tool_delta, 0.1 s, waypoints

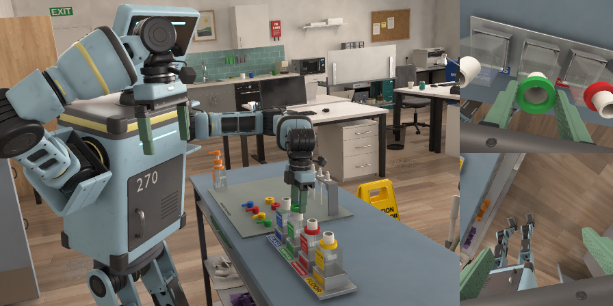R -143 180 826, 0 100 0, -49 0 -87, 110. L 169 499 1192, -9 100 -2, 27 0 -96, 45. Base. Camera 1515, -2 25 97, 100 9 0

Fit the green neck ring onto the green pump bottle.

R500500500500500500500 L502500528501508500491 B500500500
